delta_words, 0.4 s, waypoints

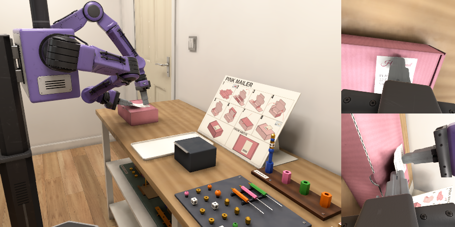R -220 381 1391, 84 34 43, 30 -94 16, 0. L -136 386 1436, 20 97 -9, 43 -17 -89, 0. Base. Camera 474, 0 30 95, 100 0 0

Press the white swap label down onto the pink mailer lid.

R left 1 up 1 tipaway 0 open 12 L down 4 near 1 tipaway 0
